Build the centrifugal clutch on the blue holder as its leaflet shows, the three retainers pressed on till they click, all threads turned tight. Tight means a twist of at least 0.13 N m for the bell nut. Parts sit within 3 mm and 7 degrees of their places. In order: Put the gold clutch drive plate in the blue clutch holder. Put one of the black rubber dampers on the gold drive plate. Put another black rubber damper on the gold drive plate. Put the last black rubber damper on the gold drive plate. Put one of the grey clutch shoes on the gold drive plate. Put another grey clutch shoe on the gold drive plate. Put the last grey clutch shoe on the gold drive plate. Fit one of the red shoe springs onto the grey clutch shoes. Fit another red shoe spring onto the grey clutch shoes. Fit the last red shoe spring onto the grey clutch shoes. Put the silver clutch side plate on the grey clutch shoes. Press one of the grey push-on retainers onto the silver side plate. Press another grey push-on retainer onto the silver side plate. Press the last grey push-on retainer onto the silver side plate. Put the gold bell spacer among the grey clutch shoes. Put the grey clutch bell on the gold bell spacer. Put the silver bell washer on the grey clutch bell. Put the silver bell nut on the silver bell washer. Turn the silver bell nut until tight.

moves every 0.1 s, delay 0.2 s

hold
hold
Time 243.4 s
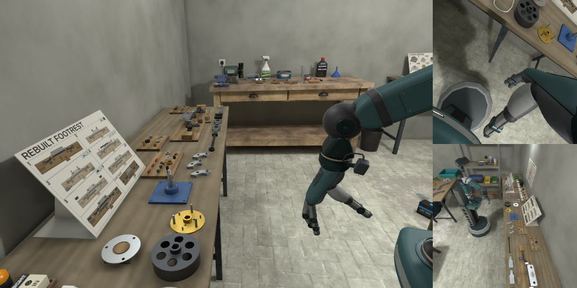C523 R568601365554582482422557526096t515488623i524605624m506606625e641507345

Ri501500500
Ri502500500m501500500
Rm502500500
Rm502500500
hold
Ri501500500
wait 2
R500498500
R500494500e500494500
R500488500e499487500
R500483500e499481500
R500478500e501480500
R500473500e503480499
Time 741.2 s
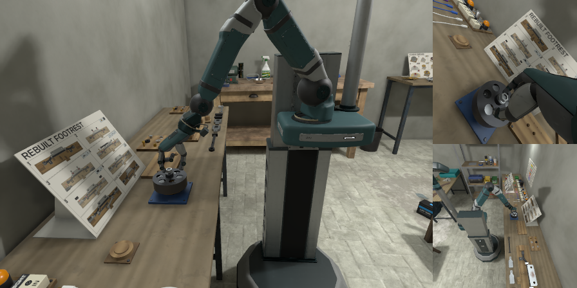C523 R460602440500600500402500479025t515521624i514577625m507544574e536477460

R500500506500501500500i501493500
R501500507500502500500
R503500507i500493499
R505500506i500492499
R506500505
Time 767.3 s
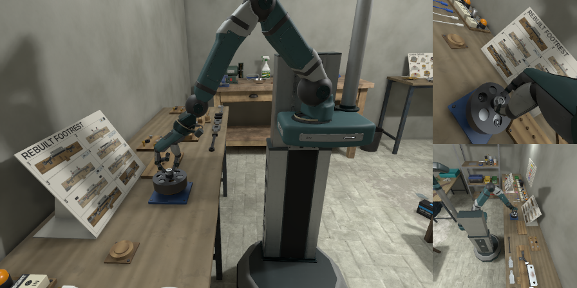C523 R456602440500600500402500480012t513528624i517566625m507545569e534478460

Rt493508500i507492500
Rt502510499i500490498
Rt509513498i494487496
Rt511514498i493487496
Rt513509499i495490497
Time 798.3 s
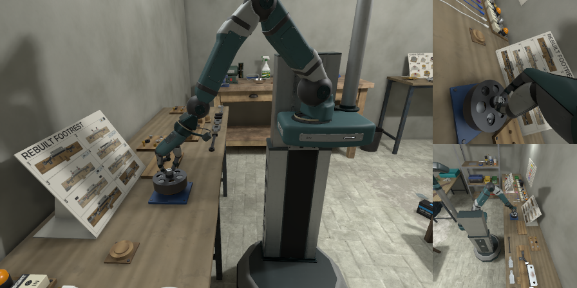C523 R456603440490598519413500451009t515530624i516563625m506545565e534478459

Rt488505500i512495500
Rt490507500i509493500
Rt498509500i503492499m500500501
Rt507513499i496488497
Rt512515497i493484495m500500501
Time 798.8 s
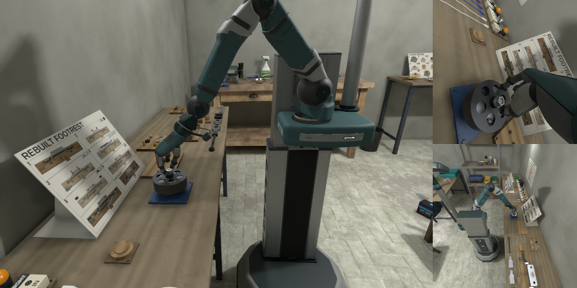C523 R456603440490598519413500451002t502534624i529559625m506545568e534478459

Rt514510498i494489496
Rm500500501
Rt514510497i495490495
Rt514512496i495489494
hold
Rt515513495i495488494m500500501
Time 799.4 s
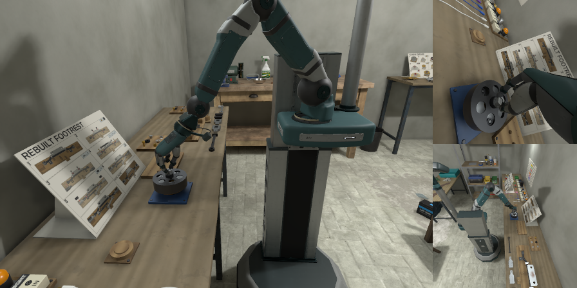C523 R456602440490598519413500451000t504536624i524556625m506545569e534478459

Rt516514495
hold
R501503503i499490496
Rt508495501i498507502
Rt507491501i498510502
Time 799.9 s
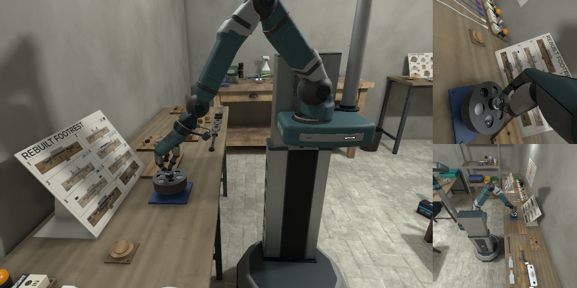C523 R455601439489598519413500451000t509537623i518554622m506545570e535478459

Rt506490501i498512502
Rt501491501i501510502
Rt493496501i507503501
R500500500t488503500i512497500
Rt487506500i512494500
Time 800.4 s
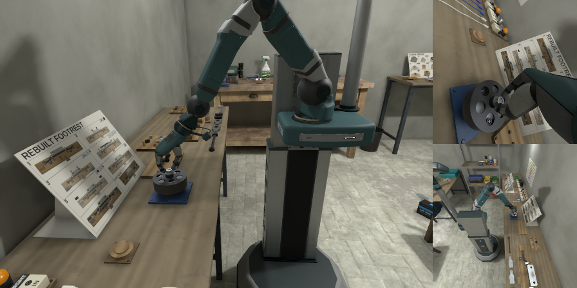C523 R456603440490598519413501451011t515528623i516565625m506545570e534478459

Rt494508500i506493499
Rt503511499i498489498
Rt510515498i493485496
Rt512515497i493485495
Rt513510498i495490496
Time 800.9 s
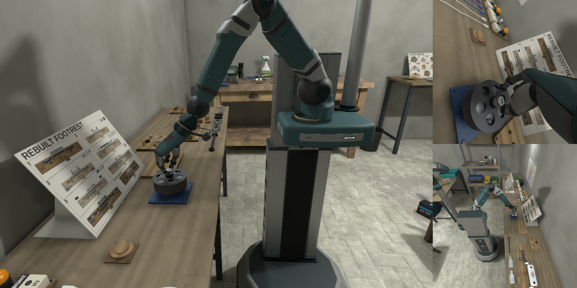C523 R456602440490598519413500451000t503536624i527556624m506545570e534478459

hold
Rt513510498
Rt511506498
R500503501t511507497i496490495
Ri496489495
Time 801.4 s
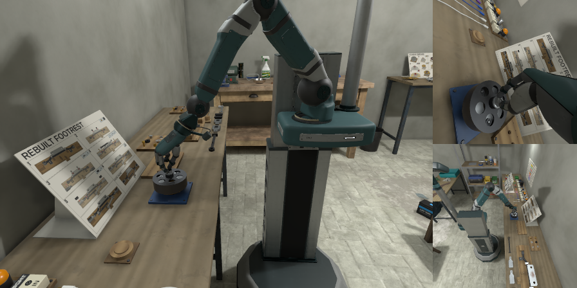C523 R456602439490598519413500451000t508541623i524556625m506545570e535478459

Rt512508497
Ri497489495
hold
Rt508504498i498493496
Rt505495501i500503500
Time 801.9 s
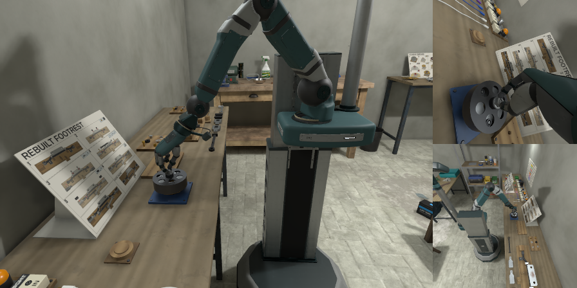C523 R456602439490598519413500451000t507540622i520556624m506545570e534478459

Rt503490501i501511502
R502504502t503490501
Rt503491501i499509502
Rt505495501i497503500
R500500500i496501500
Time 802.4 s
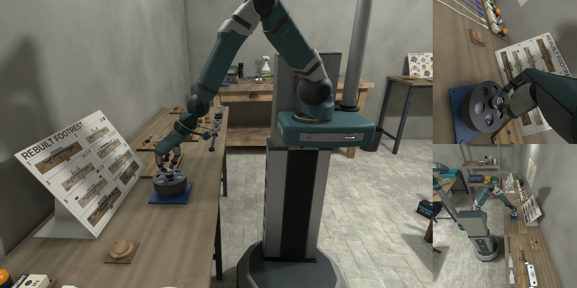C523 R456602440490598519413500451009t510530623i520564625m506545570e534478459

Rt499500500i501500500
Rt500500501i499500501m500499502
Rt501500501i498500501m500499504
Rm500499504
R501494500t502487500i498513500m500500502
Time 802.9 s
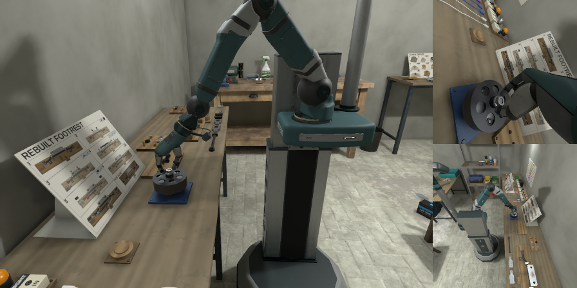C523 R456602440490598519413500451012t513527624i517566625m506544572e534478459

R501485500499501500500m500500501
R503477500497504499500
R507472500494508498500
R510471501491512497500
R511471501490513497500
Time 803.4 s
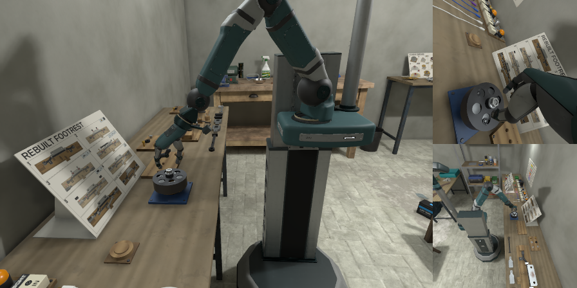C523 R458594439492599515410500457031t515515624i515579625m506544574e541473460

R511474501491512497500
R509479500493510497500
R506485500495507497500
R503490500497505498500
R501495500
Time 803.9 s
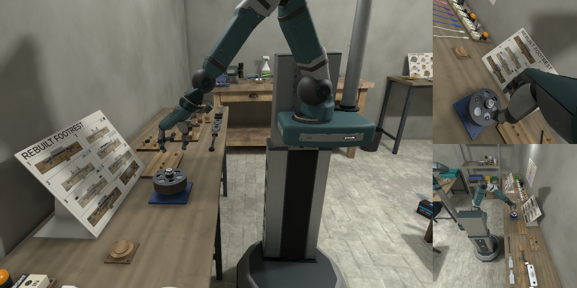C523 R463581439499600501403499476032t515515624i515579625m506544574e552467463

R501498500499501500500
hold
hold
hold
hold
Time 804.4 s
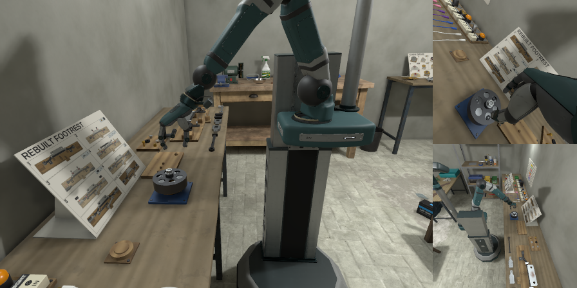C523 R464580439500600500402500478032t515515624i515579625m506544574e553466463

hold
hold
hold
hold
hold
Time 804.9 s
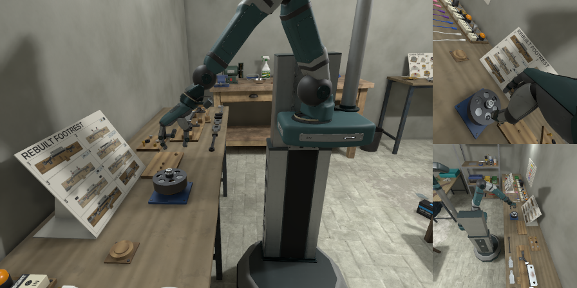C523 R464580439500600500402500478032t515515624i515579625m506544574e553466463

hold
hold
hold
hold
hold
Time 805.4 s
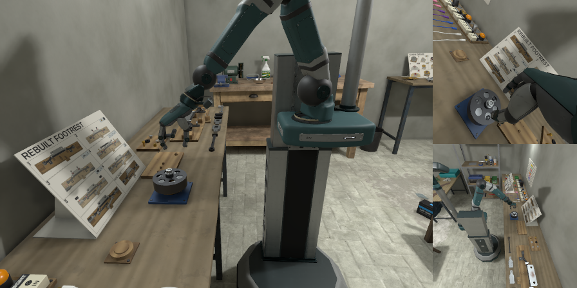C523 R464580439500600500402500478032t515515624i515579625m506544574e553467463

done
